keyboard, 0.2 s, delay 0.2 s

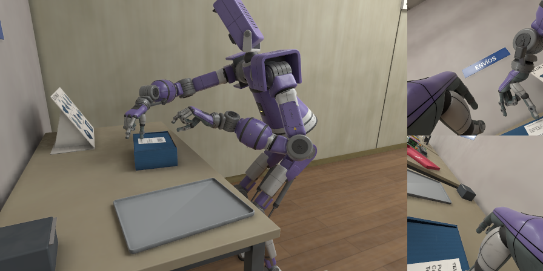R -286 315 1062, -10 96 -27, -33 -29 -90, 58, tips 15 -3 125, 15 97 125, 6 44 74, -10 40 66. L -108 265 1042, -85 48 -21, 43 87 22, 12, tips 15 -28 124, 15 -66 126, 6 -43 74, -10 -40 66. Base. Camera 1230, 0 29 96, 100 1 0

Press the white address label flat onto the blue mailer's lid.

R> d18 r1 w5
